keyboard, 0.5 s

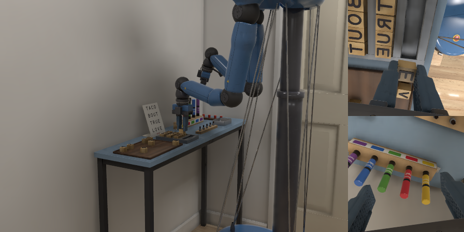R 155 308 2428, -24 95 21, -11 19 -98, 94. L 41 456 2087, -1 100 0, 83 0 -55, 25. Base. Camera 531, 0 18 98, 100 0 0

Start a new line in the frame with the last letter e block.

L> d9 f10 w7 q2 x25
